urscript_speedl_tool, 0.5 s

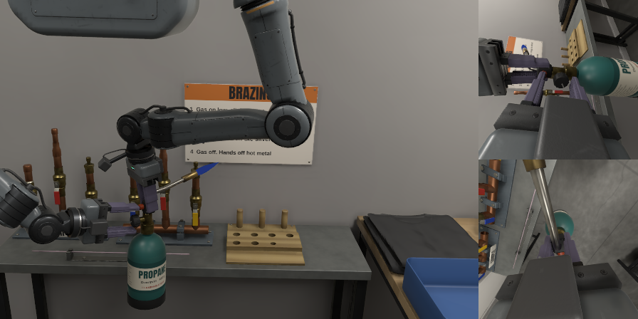R -213 477 1053, 10 99 7, 58 0 -81, 24. L -253 504 1025, 80 19 57, -16 98 -11, 50. Base. Camera 1472, 1 32 95, 100 -3 0

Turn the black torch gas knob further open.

speedl(in_tool([0.000, 0.000, 0.000, 0.00, 0.00, 0.00]), a=5) # right
rq_move(254) # right
speedl(in_tool([0.000, 0.011, 0.009, 0.29, 0.01, -0.06]), a=5) # left
rq_move(119) # left
set_base([0.000, 0.000, 0.000])
